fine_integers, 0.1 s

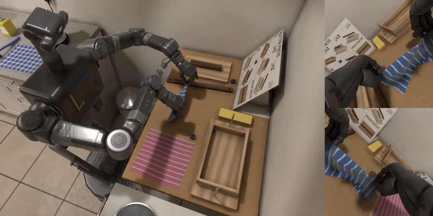R 437 164 119, 0 0 -100, 99 15 0, 0, tips 18 44 121, 21 58 124, 4 46 125, -13 48 122, -28 90 109. L 436 355 119, 0 0 -100, -99 13 0, 0, tips 18 -45 121, 21 -59 124, 4 -48 125, -13 -51 122, -28 -90 109. Base. Camera 659 -443 1045, -25 52 -81, 93 35 -6
43726,16397,11919,-20454,-23821,42,0,1809,4355,12089,2125,5799,12403,403,4579,12508,-1279,4794,12182,-2808,9021,10891,43620,35538,11949,20739,-23531,-24,0,1764,-4463,12116,2106,-5906,12371,420,-4815,12454,-1275,-5125,12181,-2822,-9035,10887,0,0,0

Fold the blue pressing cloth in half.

46311,16419,8945,-20448,-23817,30,0,1693,4693,11950,2109,5535,12317,464,4280,12300,-1285,4796,12185,-2762,9026,10899,46147,35591,8919,20738,-23525,-29,0,1627,-4958,11910,2101,-5782,12336,454,-4432,12261,-1285,-5126,12185,-2755,-9045,10894,4,12,2
